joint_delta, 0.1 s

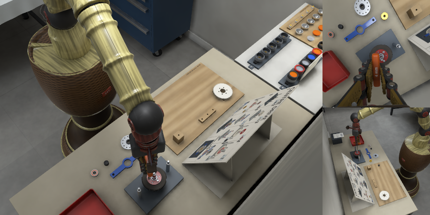R joints 21 26 23 70 0 61 -161, 667 -245 197, 0 -1 -100, 64 77 0, 14. Torso joints 245. Base. Camera 908 -507 1039, -34 45 -83, 79 61 1

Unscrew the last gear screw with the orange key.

R500500499499501502513486
